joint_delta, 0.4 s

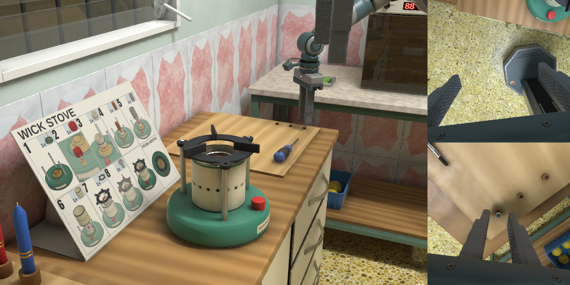R joints 53 95 -87 112 79 -57 1, 342 -599 896, 0 0 -100, 34 -94 0, 30. L joints 122 55 -88 122 -59 103 -109, 436 272 1319, 0 0 -100, 0 -100 0, 128. Torso joints 826. Base. Camera 563 993 1455, 6 -92 -38, -100 -6 0

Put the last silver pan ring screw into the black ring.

R489490490490490519505500 B500500500
